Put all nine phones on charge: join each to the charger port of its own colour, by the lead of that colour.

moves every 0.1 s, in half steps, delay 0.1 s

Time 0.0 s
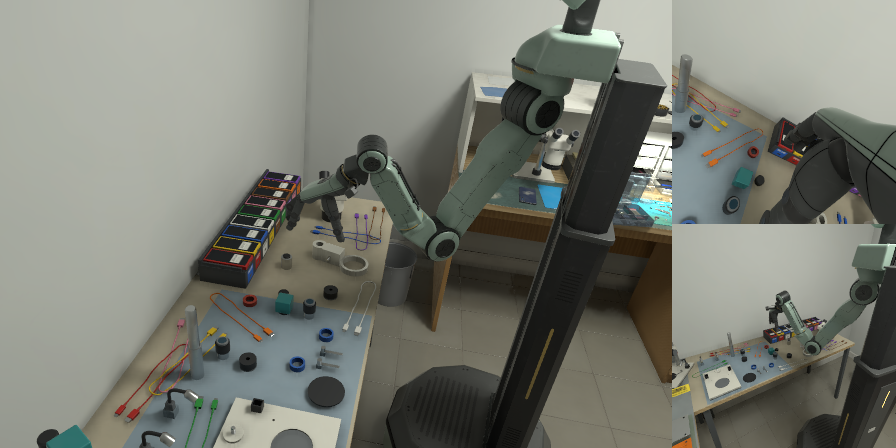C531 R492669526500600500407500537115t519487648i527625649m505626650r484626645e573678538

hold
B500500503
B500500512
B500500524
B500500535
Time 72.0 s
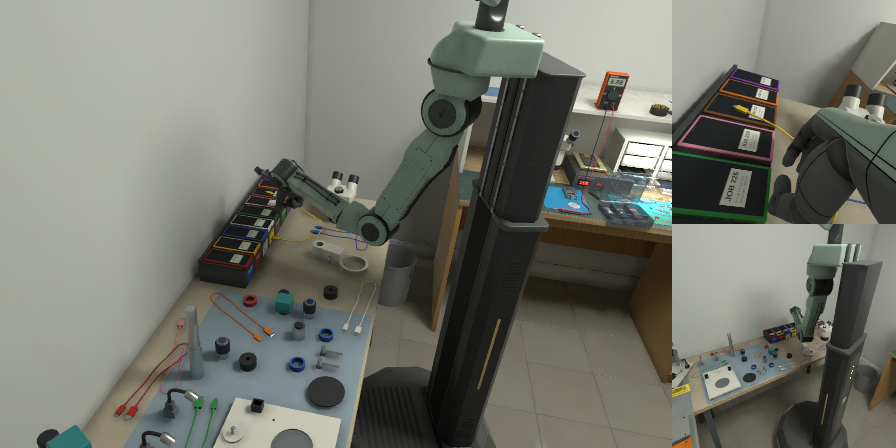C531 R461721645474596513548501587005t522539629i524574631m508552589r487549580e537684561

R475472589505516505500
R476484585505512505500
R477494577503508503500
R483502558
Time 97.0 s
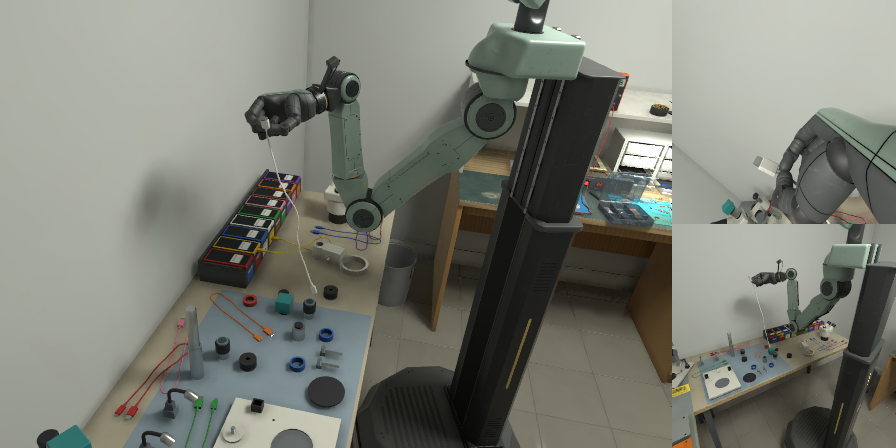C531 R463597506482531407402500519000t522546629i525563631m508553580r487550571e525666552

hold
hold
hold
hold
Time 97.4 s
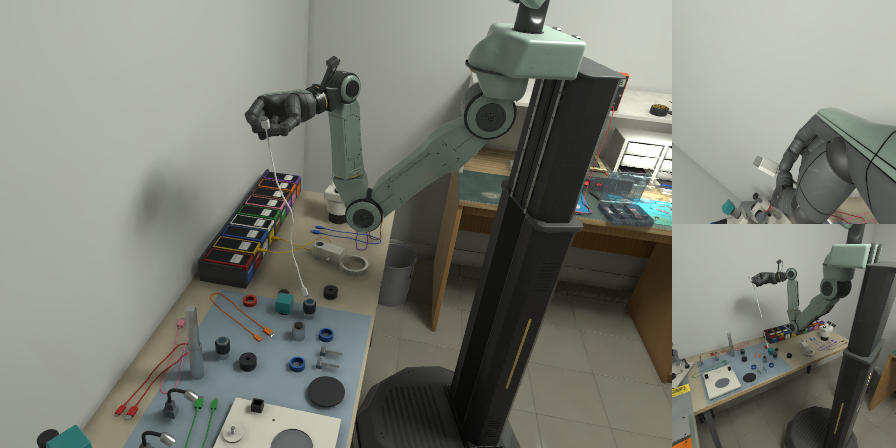C531 R463597506482531407402500519000t522546629i525563631m508553580r487550571e525666552

R499498504
R498498510
R498498518502500498500
R497500524
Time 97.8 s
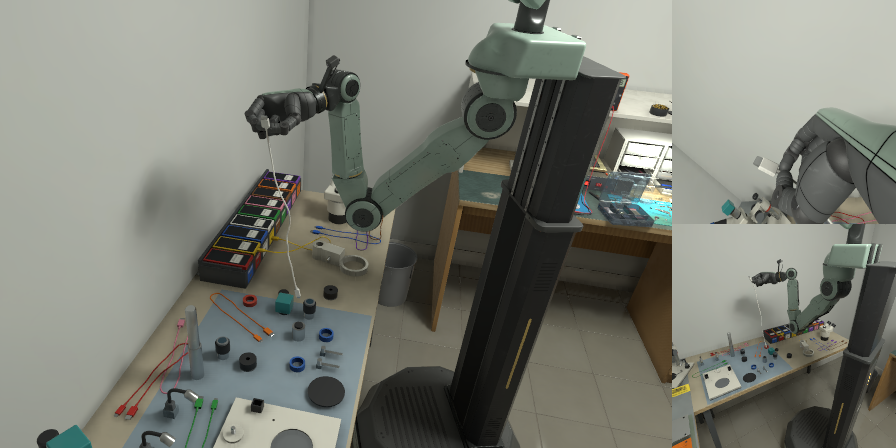C531 R462597507482531407402500519000t522546629i525563631m508553580r487550571e524666553

R495500532504500499500
R495500542506500499500
R492498552506500499500
R490498561506500499500
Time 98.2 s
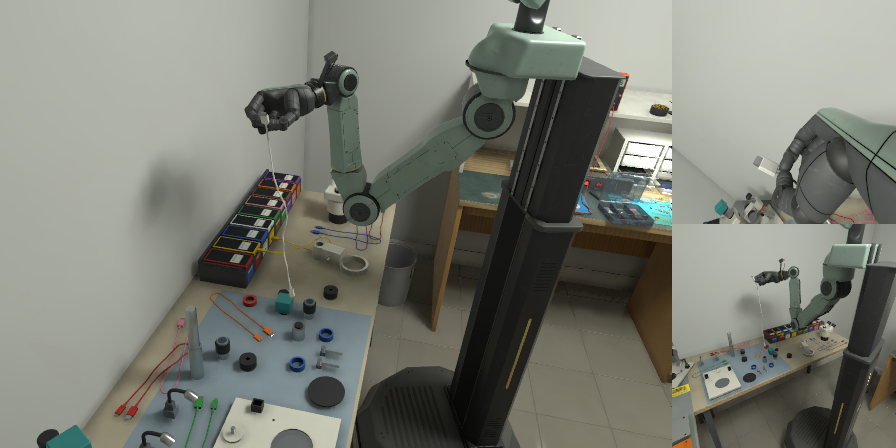C531 R462597514482534408402500519000t522546629i525563631m508553580r487550571e523664558

R490500572509500498500
R488500581511500498500
R485498591511500498500
R486498599513500497500
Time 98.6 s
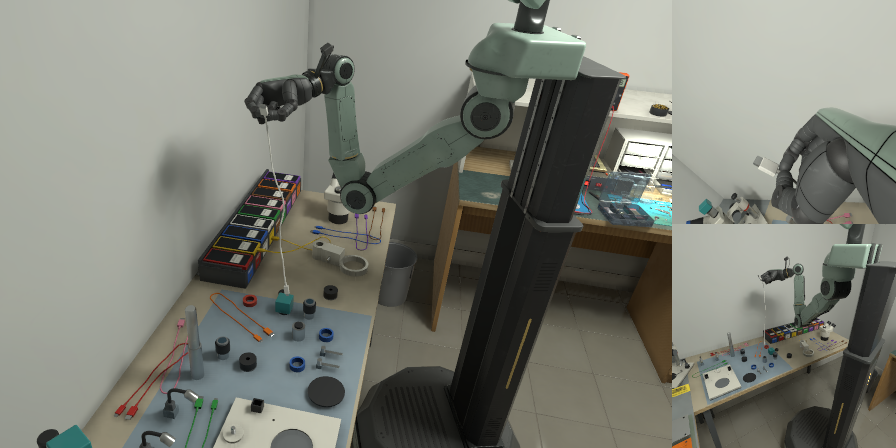C531 R459597532483541410402500519000t522546629i525563631m508553580r487550571e522659572

R484498607515502497500
R483498613515502497500r500500501
R482500615515500497500t501504498
R484500617515500497500t501505498i501496497m500500499r500501499
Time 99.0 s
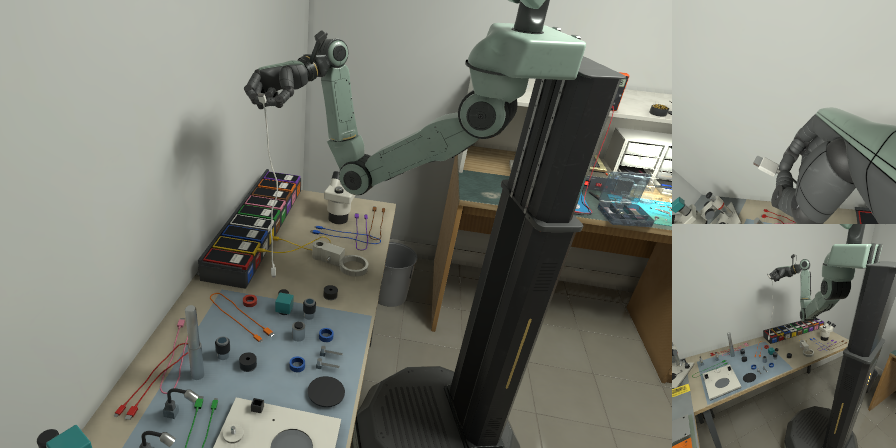C531 R455597556484551415402500519000t522546629i525563631m508553580r487550571e522650587

R482498617515500497500i501495497m500500498r500501498
R482498617515502497500t501506497i501494497m500500497r500501497
R482498615515502497500t501507497
R482498615515502497500i501494496r500501498
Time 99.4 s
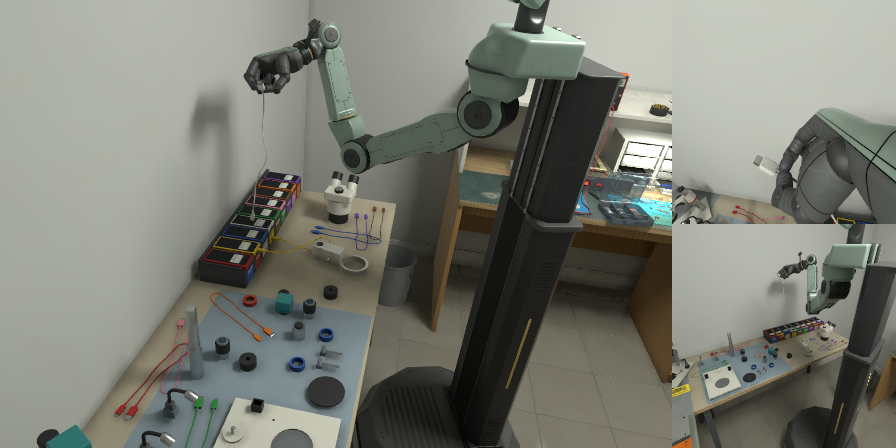C531 R452597580485559420402500519000t522546629i525563631m508553578r487551570e523642597

R482500617517502498500m500501499
R482500617517502498500i501493496
R482498615515502497500
R483498611515502497500
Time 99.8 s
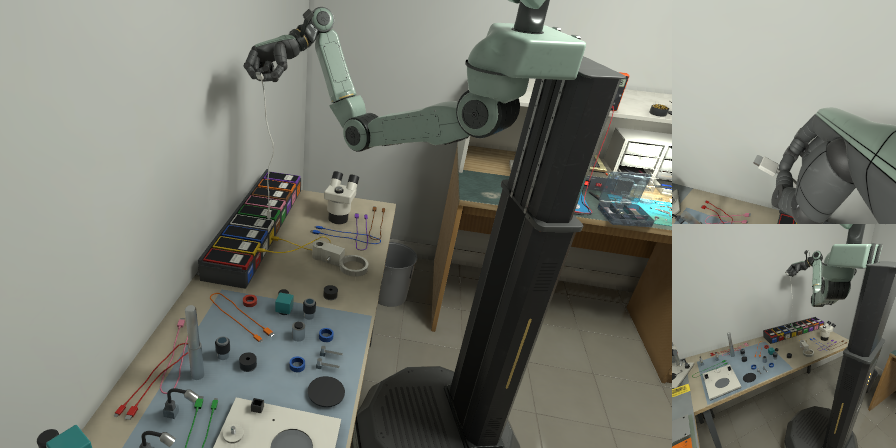C531 R447597609487569428402500518000t522546629i525563631m508554576r487552568e524626611

R482498605515502497500
R484500599515502499500
R484500589515502499500
R486500579513502499500
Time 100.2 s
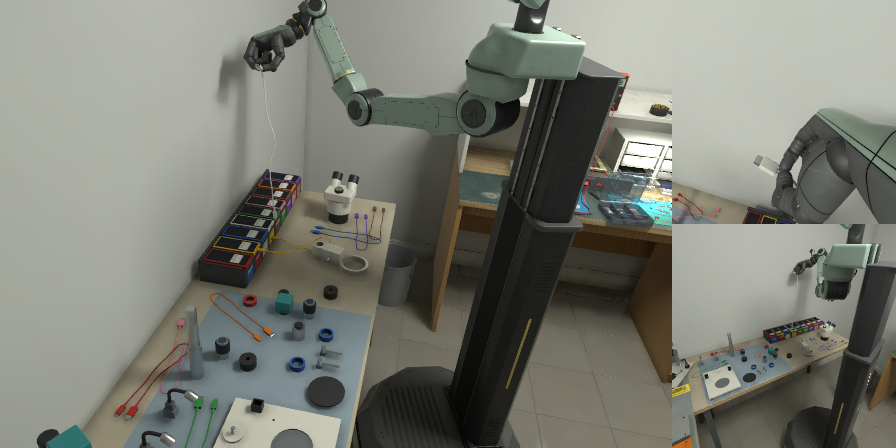C531 R444598633488575435402500518000t522546629i525563631m508554576r487552568e525609618

R487498567511502498500
R489498559510502500500
R488498551510502500500
R491500541508502500500
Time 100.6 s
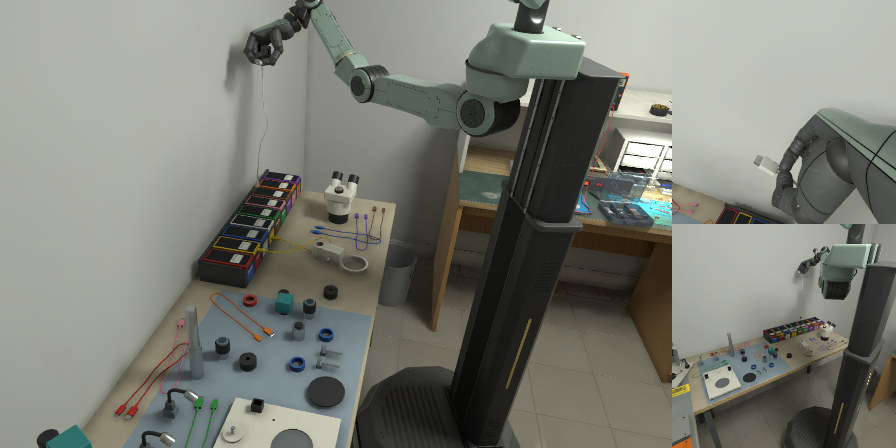C531 R442598648489579440402500518000t522546629i525563631m508554576r487552568e526594622

R491500529506502499500
R493500521
R495498513
R498498508
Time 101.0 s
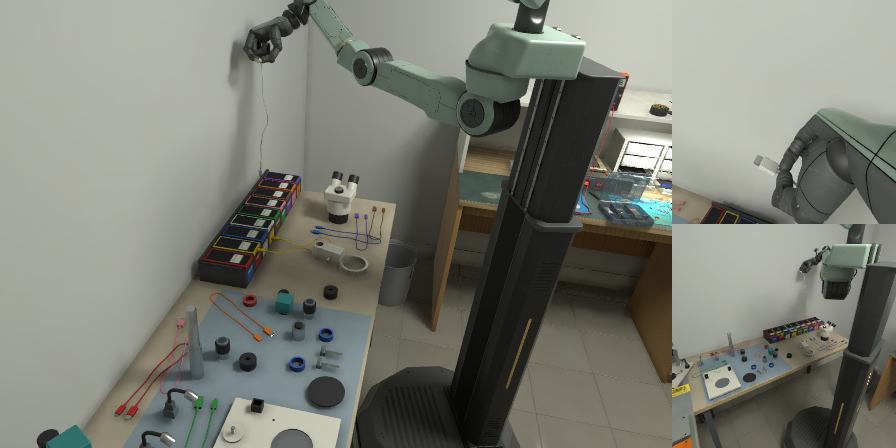C531 R441598654489581443402500519000t522546629i525563631m508554576r487552568e527585623

Rt501506497i501494497m500500499
R500500500502500500500t501504498i501496498m500499500
Rm500499502r500499502
Rm500499503r500499503
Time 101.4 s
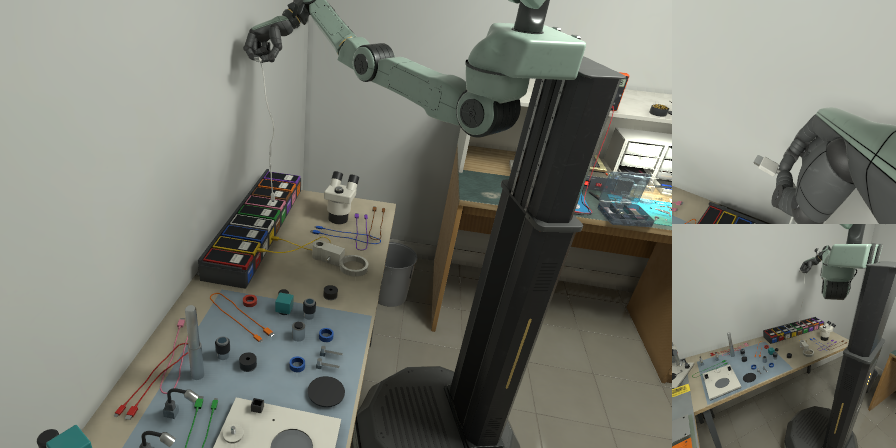C531 R441598655489582443402500519000t522546629i525563632m508554576r487552568e527585623

Rm500500503r500499503
Rm500500503
hold
hold
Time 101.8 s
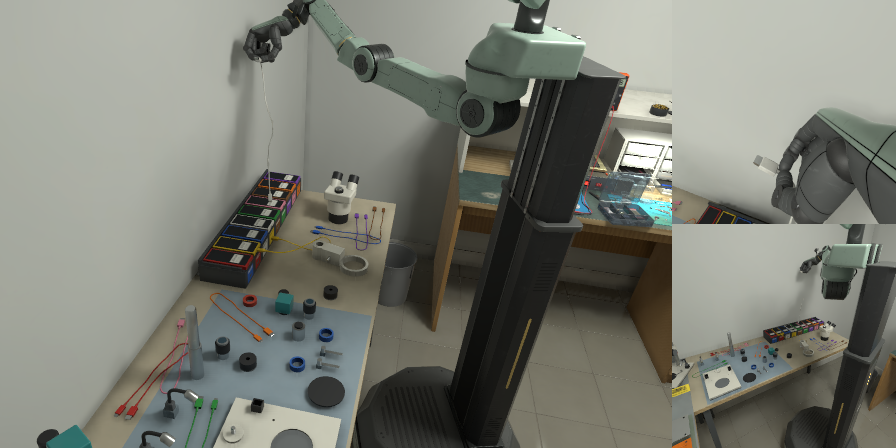C531 R441598655489582443402500519000t522546629i525563632m508553580r487551571e527585623

R500502500
R500518498
R501538496
R505548485
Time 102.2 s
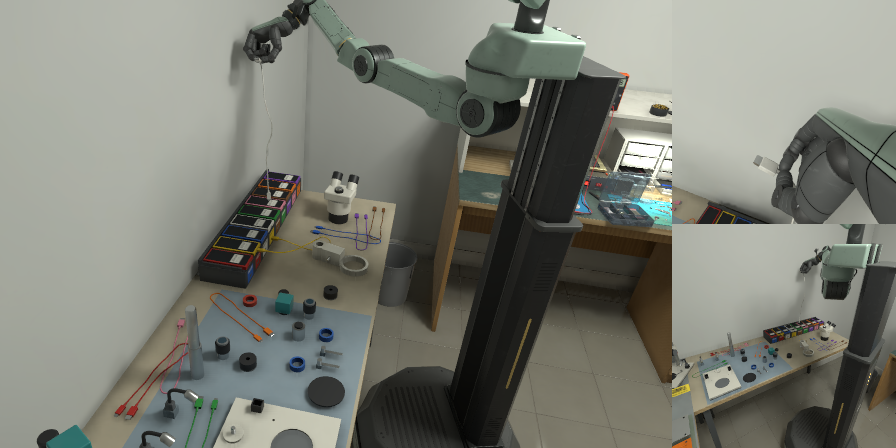C531 R441601655489582444402500519000t522546629i525563632m508553581r487551571e527590623

R510546474
R513546468r500499501
R519548461m500500499r500499500
R523554454t501505497i501495497m500500498r500500499
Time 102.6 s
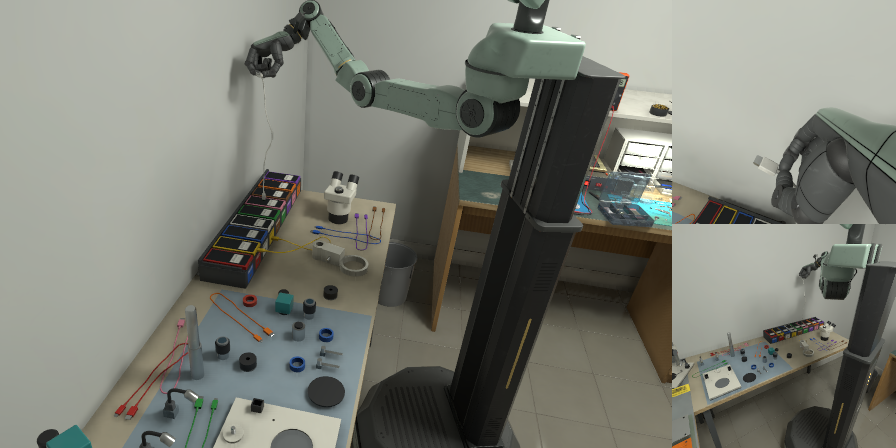C531 R443611649489582444402499519000t522546629i525563632m508553581r487550571e528611620

R524558448t501506497i501494496m500500497r500501498
R531564445500500498500t501507497m500501497r500501498
R541570448500502498500t501507496i501493496r500501498
R555572455502504498500
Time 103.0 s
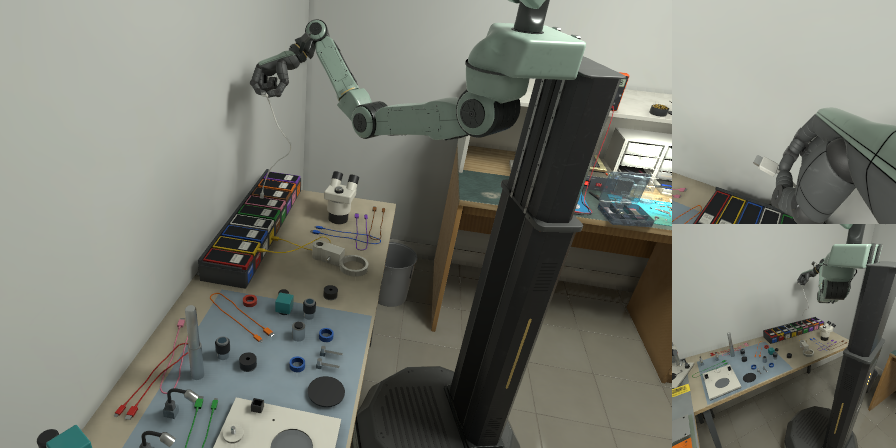C531 R449625638488583445402500520000t522546629i525563631m508554577r487551569e532634613

R565572466502504498500m500500499r500501498
R574572472503504497500
R577570478505506497500
R578570481505508497500
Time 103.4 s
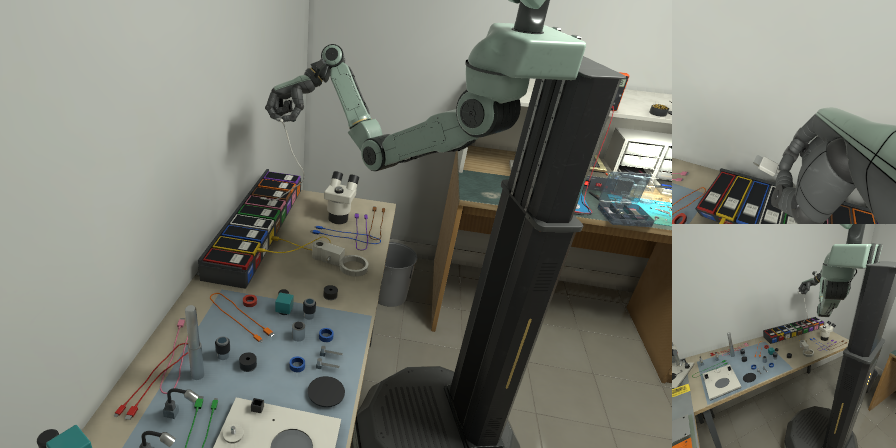C531 R464641630486585448403500525000t522546629i526563632m508554576r487552567e543654605

R577572478505508497500
R574574474505512497500
R569574468505516497500
R560576462505522495500
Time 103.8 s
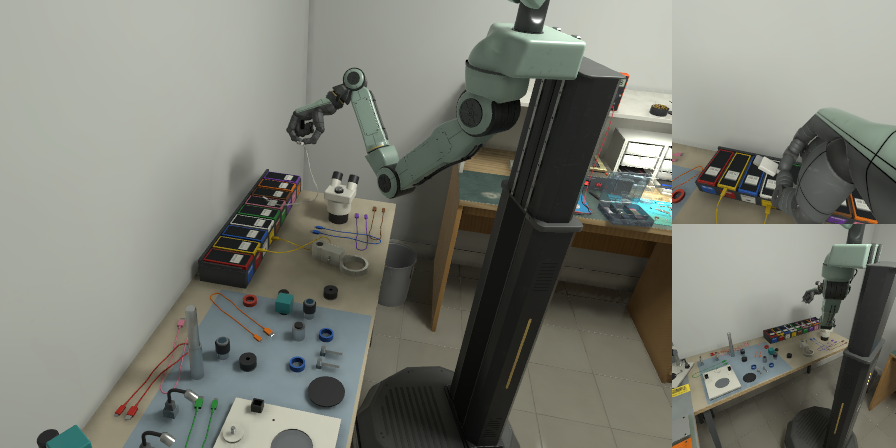C531 R481657625483587454406499534000t522546629i526563632m508554576r487552567e557671592

R551576456505526495500
R548576453505528495500
R543572454505530495500
R539572455505530495500
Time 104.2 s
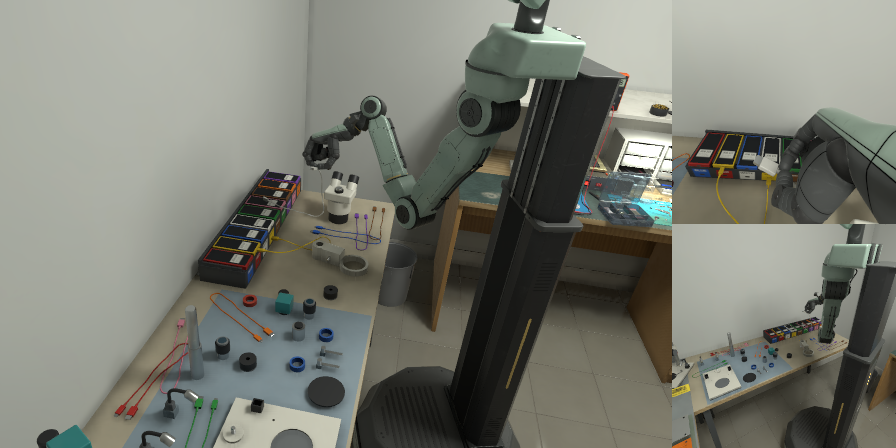C531 R492674616476589462415500553000t522546629i526563632m508554576r487552567e570685571

R535574455505532495500
R528574457506534493500
R517572463506534493500
R505572468506534493500
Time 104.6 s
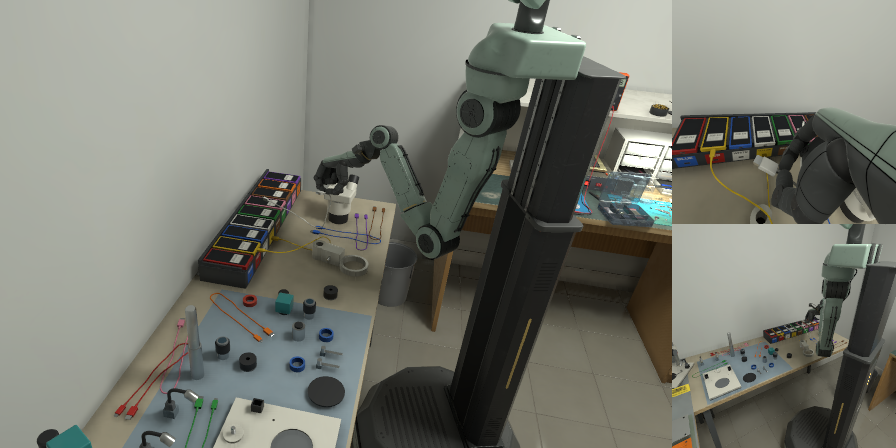C531 R499690607472592472431501572000t522546629i526563632m508554576r487552567e585690549

R496570474506534493500
R489566477504536493500
R484564478503536495500
R482562480505536495500
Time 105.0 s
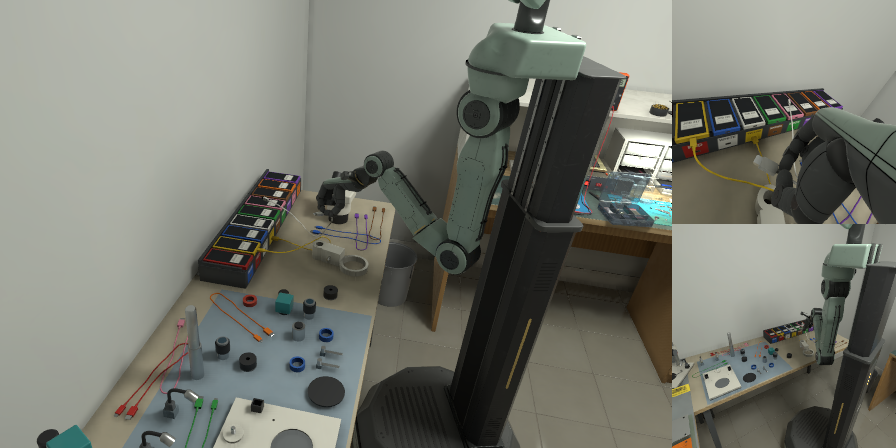C531 R498703602471594482450501587000t522546629i526563632m508554576r487552567e592691540

R480560481504536493500
R475556484502536492500
R466550488502536492500
R458542495502534492500
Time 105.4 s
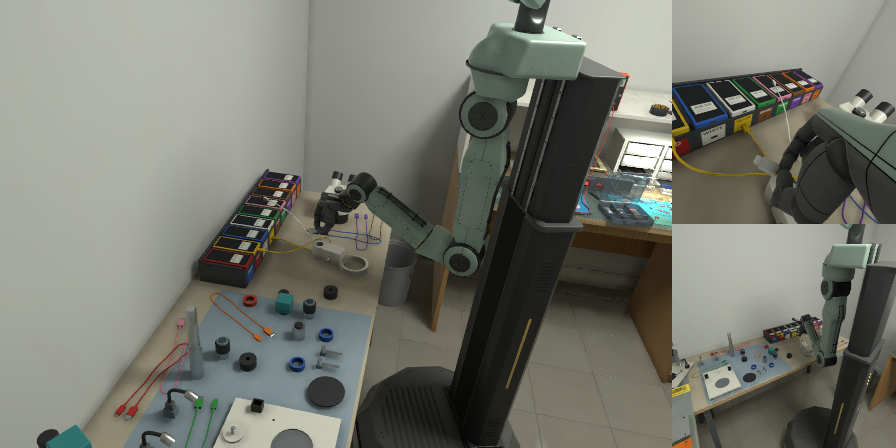C531 R493718598472596493479501598000t522546629i526563632m508554576r487552567e593691541

R449532499502534492500
R443526499502536492500
R438522502502536492500
R438524504500532492500
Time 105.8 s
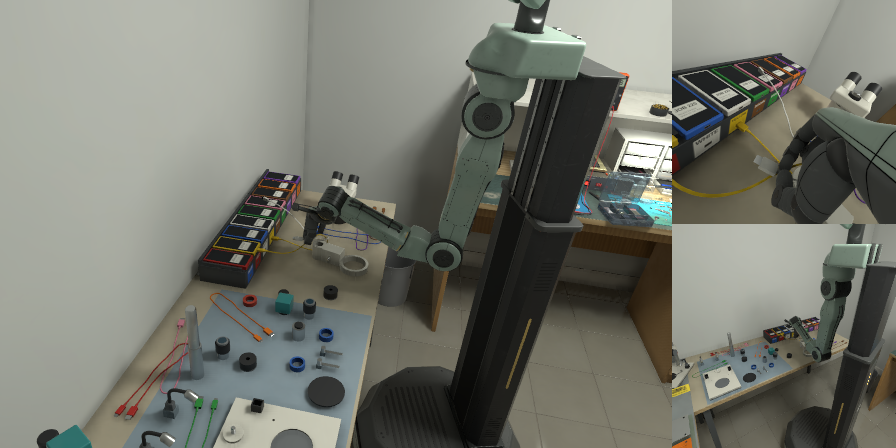C531 R481726598477597502506500600000t522546629i526563632m508554576r487552567e575689546

R439532507499526494500
R447540506501516496500
R459542507500506498500
R468538505
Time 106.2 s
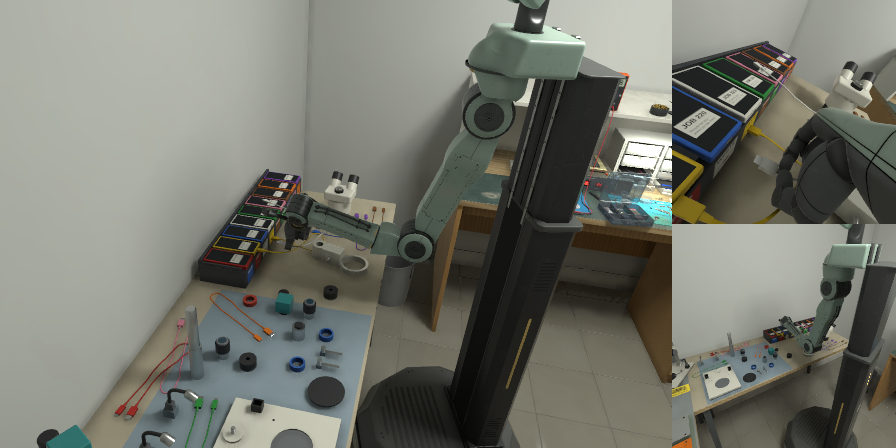C531 R469733600482598506523498597000t522546629i526563632m508554576r487552567e559686549

R474530504
R481518504
Rt501506497i501494497
Ri501495497
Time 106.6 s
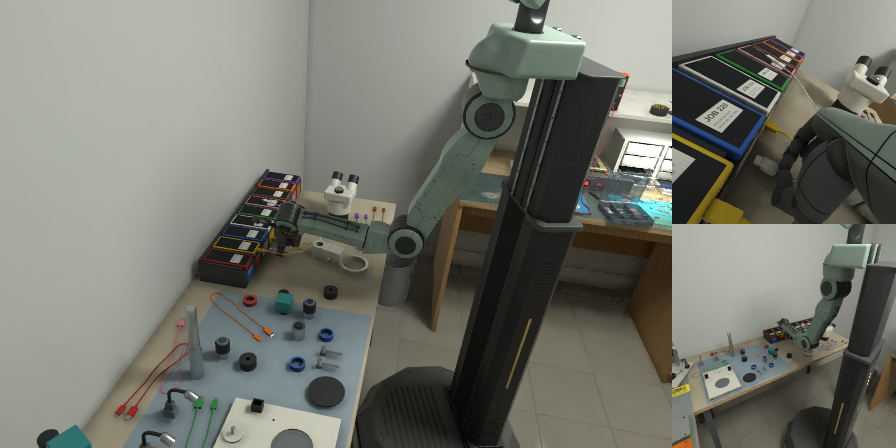C531 R464739601482598506523499597000t522546629i526563632m508554576r487552567e555684549

Rt501504498i500497498m500500501r500500501
Rm500499502r500499502
R498500500500500498500m500499503r500499503
R496500499499502496500m500499503r500499503
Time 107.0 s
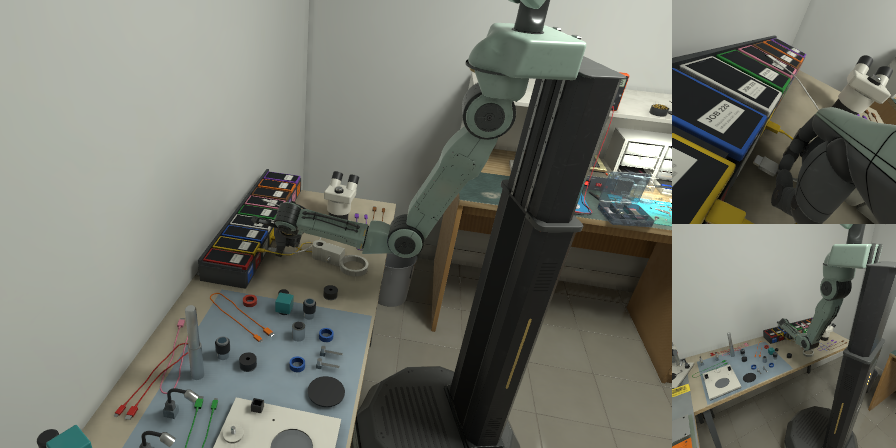C531 R464739601482598506523499597000t522546629i525563631m508553577r487551568e555684550

R494500501499502494500
R494500501499500494500
R496500499499500494500
hold
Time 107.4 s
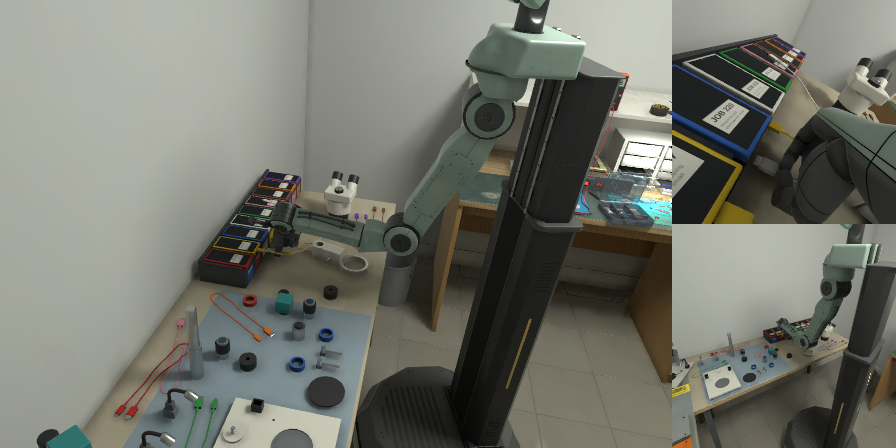C531 R463739601487599505523498597000t522546629i525563631m508553580r487551571e551683550

hold
hold
R496498499
R492498500
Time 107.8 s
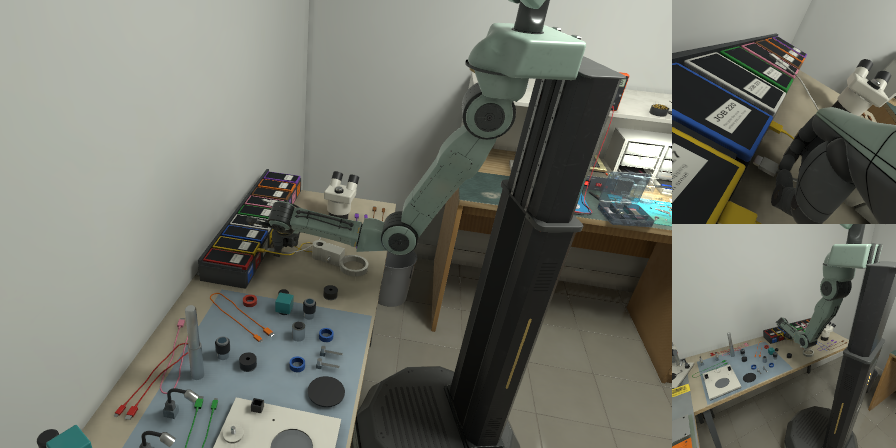C531 R462739601488599505524498597000t522546629i525563631m508553580r487551571e551682550

R490498500
R491498502
hold
Ri501496498
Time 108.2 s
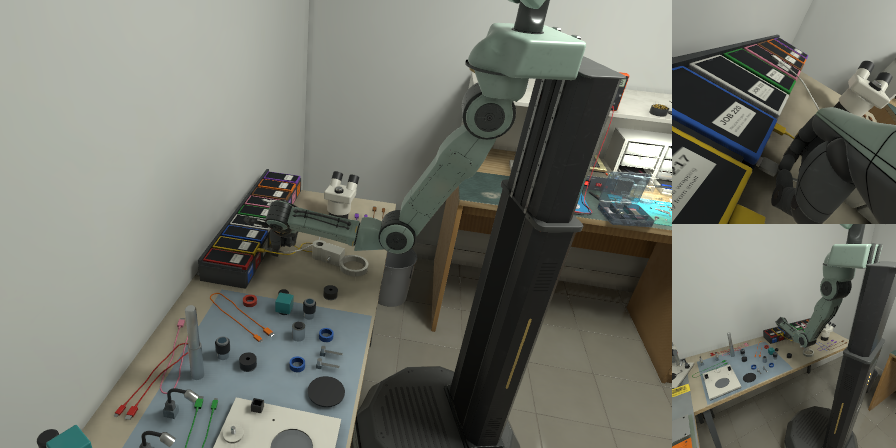C531 R461739601488599505524498597000t522546629i525564632m508553580r487551571e549682550

R498500500t501505497i501495497
Rm500501498r500500498
R496500499t501507497i501493496
R492500500t502511495i502490494
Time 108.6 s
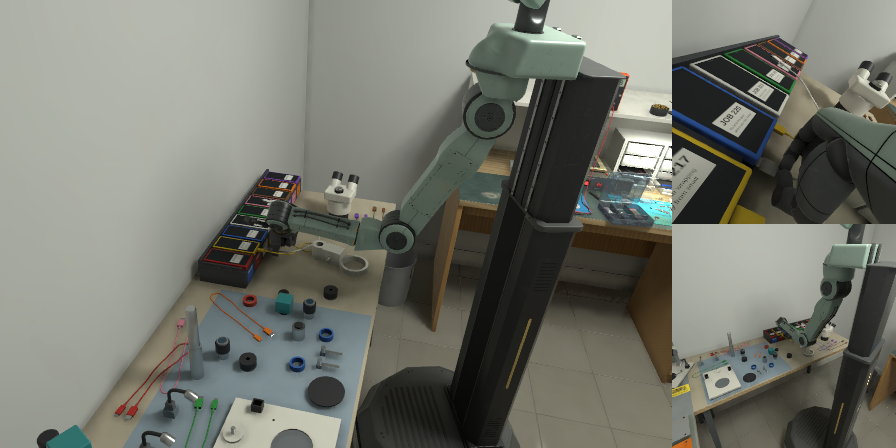C531 R461739601488599505524498597000t522546629i525563631m508554578r487551569e549682550

R489500502t502512494i503488493m500500499r500501499
R489500502m500500498
R491498502r500501499
hold
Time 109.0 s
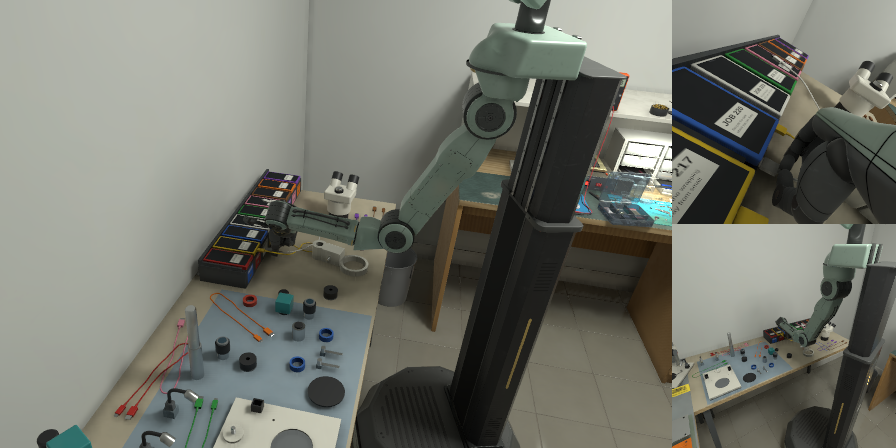C531 R460739601488599505524498597000t521547629i525564632m508554576r487552568e548681551

hold
R487500501499498504500
R483500504499496506500
R481500504500496508500
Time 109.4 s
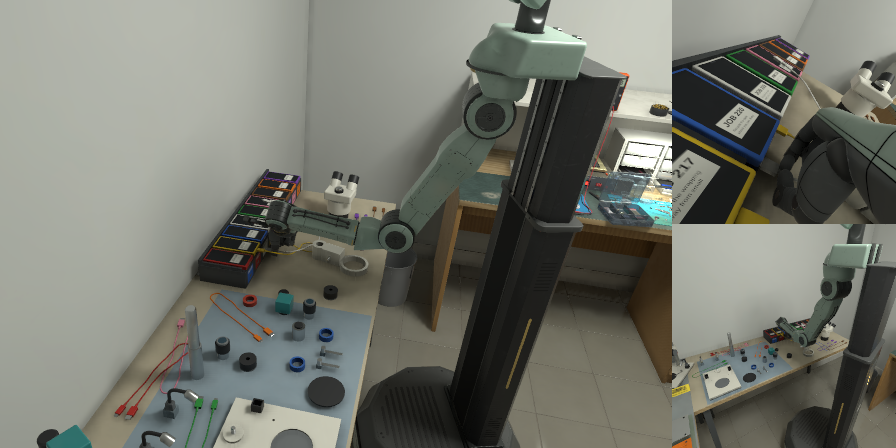C531 R460739601486599504523499597000t521547629i525564632m508554576r487552568e549682551

R477500503500496508500
hold
hold
R490498500500498502500
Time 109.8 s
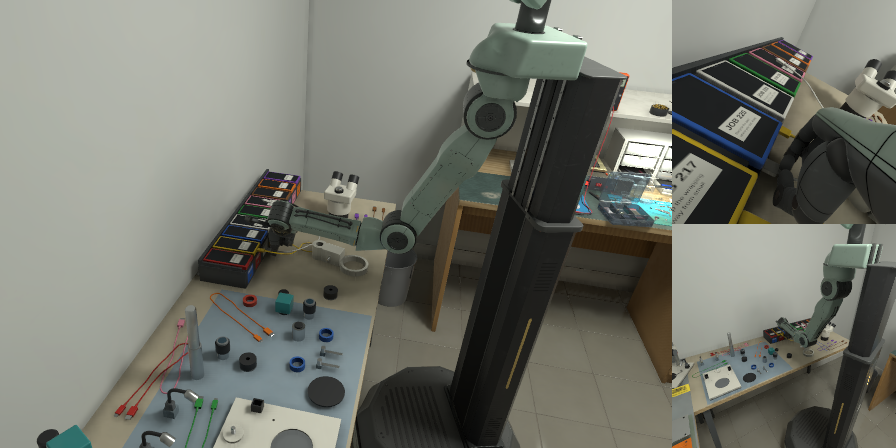C531 R459739601483598504522499598000t521547629i525564632m508554576r487552568e550682551

R496500499t503507495i502493494m500500502r500499502
R498502500t502498498i500503497m500500505r500499506
R500502498t501492500i499509499m500497510r500497511
Rt501491501i499510500m500499510r500497508
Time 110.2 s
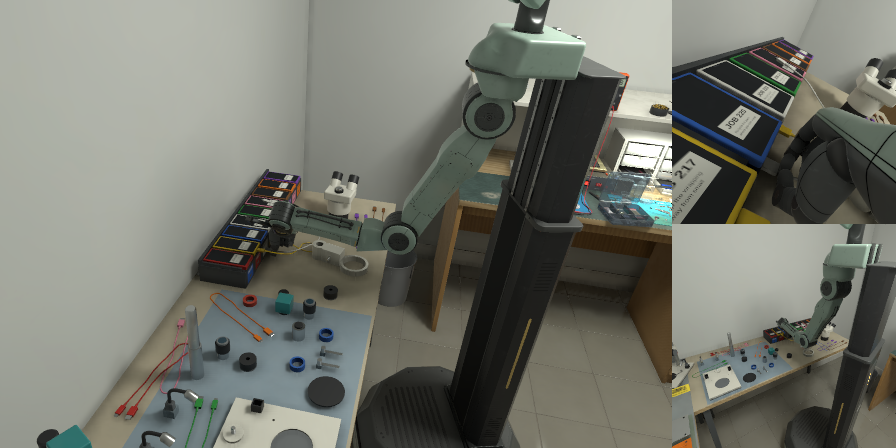C531 R459739601482598504521500598000t522545628i525567629m508553582r487550574e551683550

R502496500i499509501r500499505
R506484499t500498500i500503500m500500503r500500502
R511472498m500500502
R522460501500502500500i500499500
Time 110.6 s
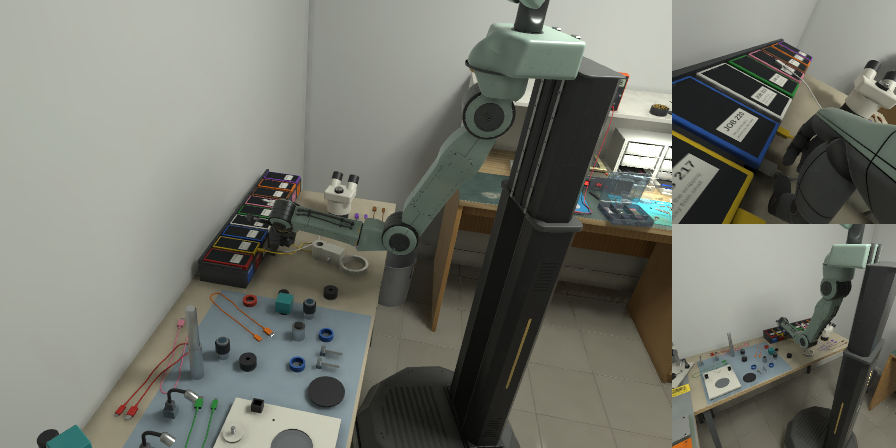C531 R460736601482598504521500598006t522539629i524575630m508552589r487549580e552683550

R530456511502506502500
R515460542503514505500
R493466574503524507500
R480468588503530507500
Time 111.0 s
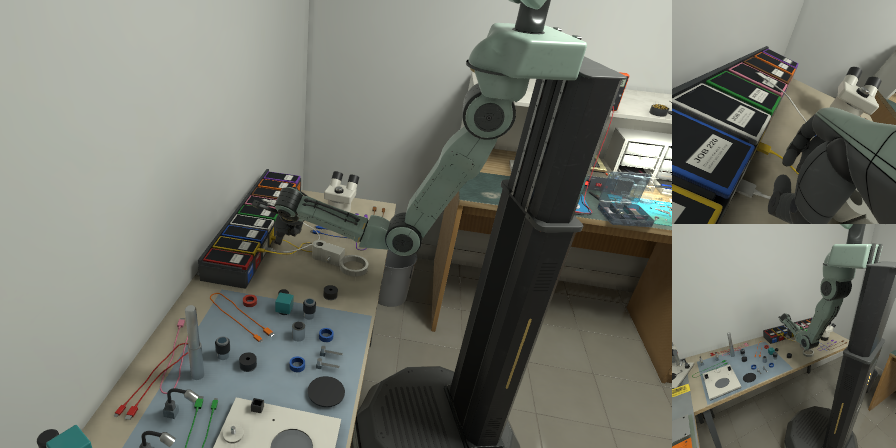C531 R463727610479597508531499595005t522539629i524574630m508552589r487549580e551683553

R478470589505530507500
R478468589505528507500
R480466590505528507500
R480468590504528509500
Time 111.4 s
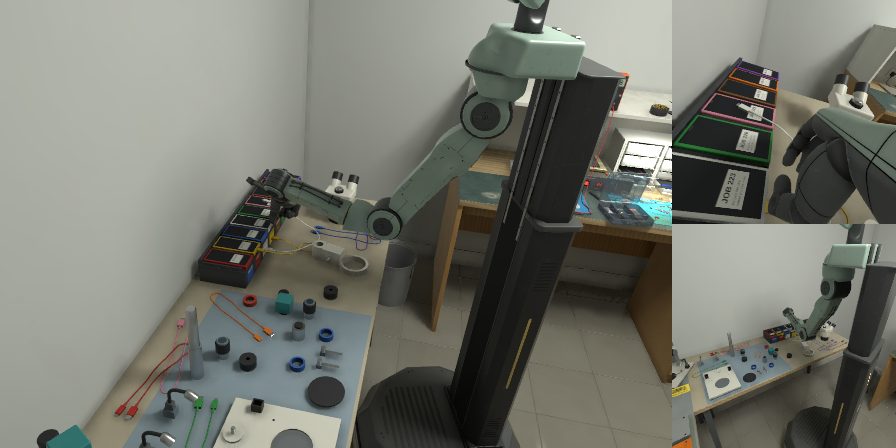C531 R458720630476596515552499586005t522539629i524574630m508552589r487549580e539675562

R478474589504528509500
R479484585505520505500
R482494578503512503500
R487502559502508502500
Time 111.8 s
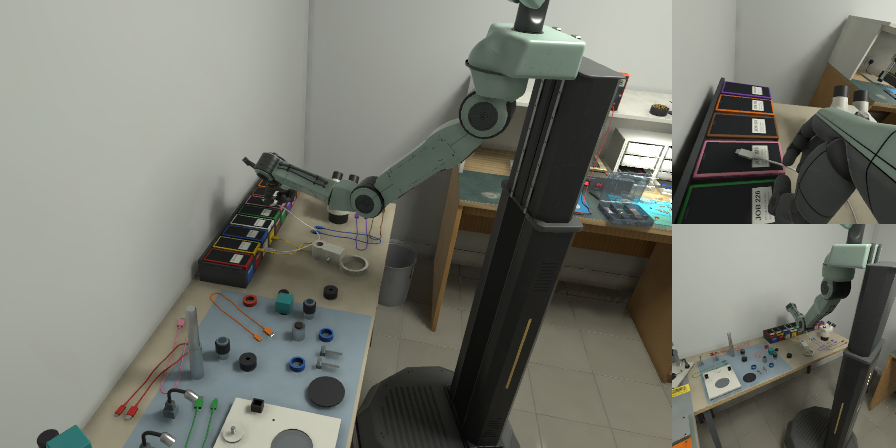C531 R453717650475594521565500576005t522539629i524574630m508552589r487549580e528663573

R492504537
R496504518
R499502504
hold
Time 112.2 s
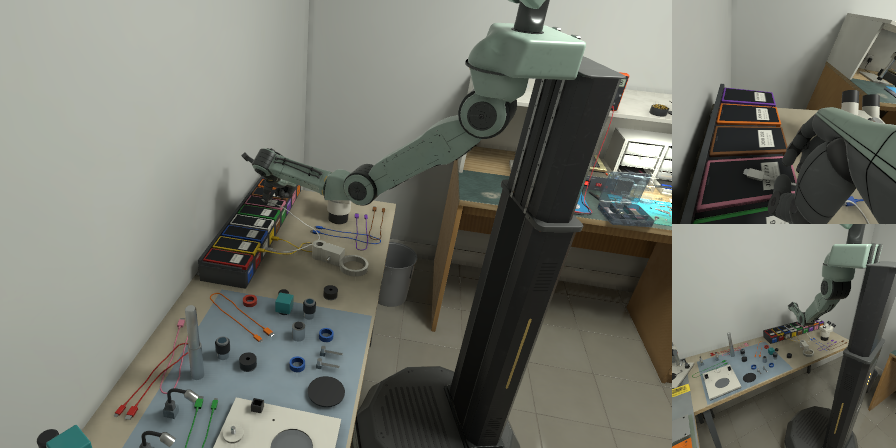C531 R452717655474594522566500575005t522539629i524574630m508552589r487549580e525660577

hold
R497504503502494500500
R494510509502486500500
R491514512500482500500
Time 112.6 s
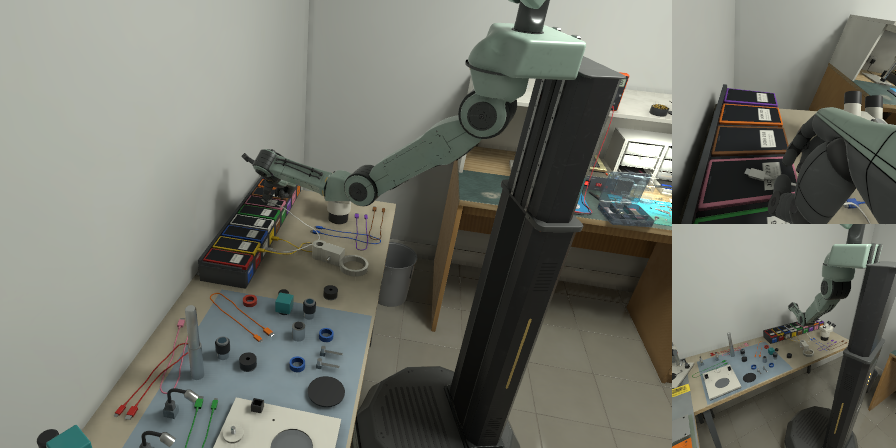C531 R451718656473594521562500579005t522539629i524574630m508552589r487549580e526661576

R491518514500480500500
R493522511500482500500
R497524505500488500500
R498522502
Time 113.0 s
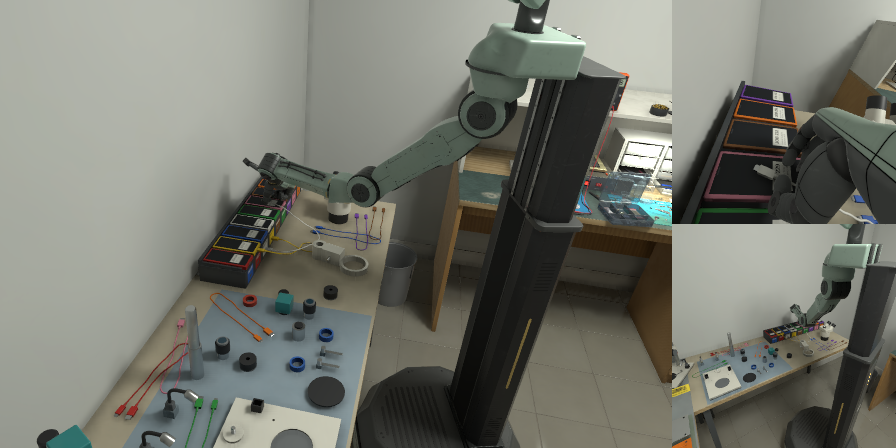C531 R449723658471594517551500586005t522539629i524574630m508552589r487549580e528662578

R500520500
R500512500
hold
hold
